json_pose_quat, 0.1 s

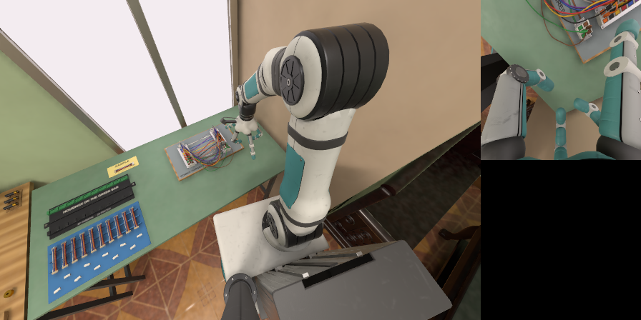R 487 -7 195, 0 1 -100, 30 -95 -1, 45, tips 0 -31 133, 109 -35 133, 18 24 133, -18 25 133, -113 -37 129. Base. Camera 7 166 832, 50 -15 -85, -29 -96 0
{"arm": {"position": [0.487, -0.007, 0.195], "rotation": [0.003, -0.988, -0.154, -0.001], "gripper": 0.045, "thumb": [0.000, -0.031, 0.133], "index": [0.109, -0.035, 0.133], "middle": [0.018, 0.024, 0.133], "ring": [-0.018, 0.025, 0.133], "little": [-0.113, -0.037, 0.129]}, "base": [0.000, 0.000, 0.000]}

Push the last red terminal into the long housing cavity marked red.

{"arm": {"position": [0.486, -0.014, 0.195], "rotation": [0.000, -0.988, -0.154, 0.001], "index": [0.113, -0.037, 0.129], "little": [-0.112, -0.036, 0.129]}}
